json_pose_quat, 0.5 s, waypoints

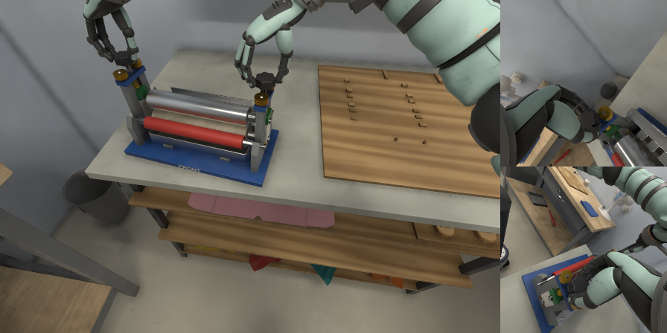R 589 -25 195, 0 -3 -100, -12 99 -3, 33, tips 12 16 105, 18 61 106, 3 62 105. L 671 244 196, -4 -1 -100, -30 -95 3, 33, tips 13 -16 104, 17 -61 105, 3 -61 105. Base. Head 0 34. Camera 233 0 403, 62 0 -78, 0 -100 0
{"right": {"position": [0.589, -0.025, 0.195], "rotation": [0.003, 0.062, -0.998, 0.014], "gripper": 0.033, "thumb": [0.012, 0.016, 0.105], "index": [0.018, 0.061, 0.106], "middle": [0.003, 0.062, 0.105]}, "left": {"position": [0.671, 0.244, 0.196], "rotation": [0.010, 0.988, -0.153, -0.018], "gripper": 0.033, "thumb": [0.013, -0.016, 0.104], "index": [0.017, -0.061, 0.105], "middle": [0.003, -0.061, 0.105]}, "base": [0.000, 0.000, 0.000], "head": [0.000, 0.601]}

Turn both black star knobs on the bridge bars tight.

{"right": {"rotation": [0.007, -0.143, -0.990, 0.014], "gripper": 0.013, "thumb": [0.014, 0.031, 0.102], "index": [0.017, 0.053, 0.104], "middle": [0.003, 0.058, 0.105]}, "left": {"position": [0.670, 0.244, 0.195], "rotation": [0.005, 0.935, -0.353, -0.020], "gripper": 0.014, "thumb": [0.014, -0.029, 0.102], "index": [0.017, -0.055, 0.104], "middle": [0.003, -0.060, 0.105]}}
